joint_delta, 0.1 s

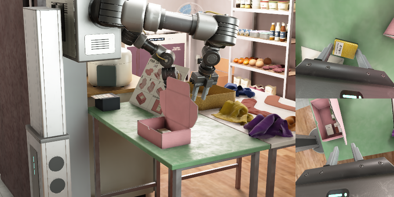R joints 79 32 -97 97 -60 -1 -116, 517 -136 229, -1 36 -93, 100 -3 -2, 39. L joints 69 15 -113 47 -47 3 -138, 625 228 57, 11 -8 -99, -99 -8 -11, 72. Torso joints 889. Base. Camera -597 -1702 707, 47 85 -24, 88 -48 0

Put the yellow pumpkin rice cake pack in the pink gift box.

R500500500500500500499500 L542548520614462462538497 B500500500
